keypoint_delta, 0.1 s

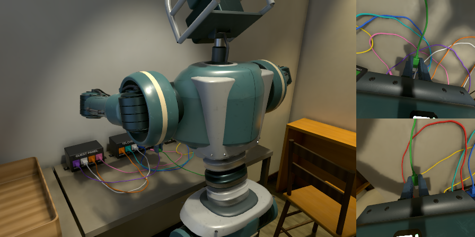R 212 519 1238, 0 100 0, -91 0 -42, 14. L -86 521 1020, 0 100 0, -66 0 -75, 14. Base. Camera 609, 0 34 94, 100 -1 0

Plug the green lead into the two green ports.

R478499515487500496515500503 L511499534506500513492500488 B500500500
